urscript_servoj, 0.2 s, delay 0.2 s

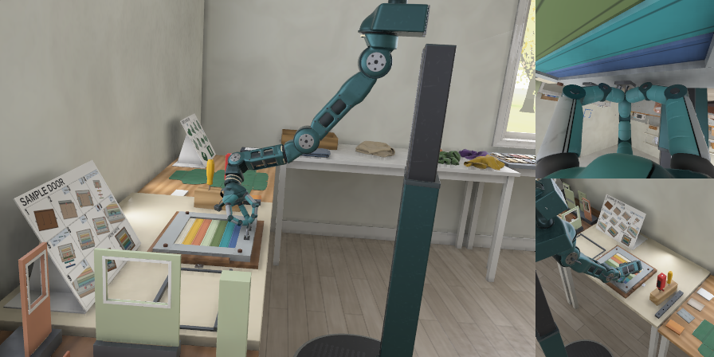R joints -9 30 43 50 -77 145, 417 200 849, -62 33 -71, -62 -76 19, 4, tips 0 -10 136, 9 5 135, -9 5 136. Torso joints 778. Base. Camera -37 1610 1379, 27 -93 -24, -96 -29 7
servoj([-0.1577, 0.5258, 0.7572, 0.8710, -1.3403, 2.5320])
rq_move(249)
set_thumb([0.000, -0.010, 0.136])
set_index([0.009, 0.005, 0.135])
set_middle([-0.009, 0.005, 0.136])
set_torso([0.778])
set_base([0.000, 0.000, 0.0000])

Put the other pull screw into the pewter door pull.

servoj([-0.1578, 0.5326, 0.7352, 0.8740, -1.3306, 2.5203])
rq_move(253)
set_thumb([0.000, -0.009, 0.135])
set_index([0.009, 0.003, 0.134])
set_middle([-0.007, 0.003, 0.135])
set_base([0.000, 0.000, -0.0002])
